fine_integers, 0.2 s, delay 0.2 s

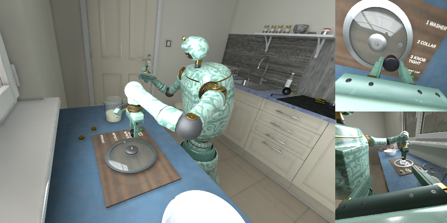R 401 -244 232, -6 99 -10, 99 7 14, 110. L 505 250 100, 0 -1 -100, 36 -93 1, 39. Base. Camera 514 903 526, -22 -88 -42, -98 19 12
40126,-24369,23193,-11517,-14167,-12231,11000,50532,25004,10018,30805,5670,-81,3931,0,0,0

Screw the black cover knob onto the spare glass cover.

40113,-24358,23200,-11517,-14178,-12230,11000,50375,30255,10047,30717,6471,7,2943,1,1,2
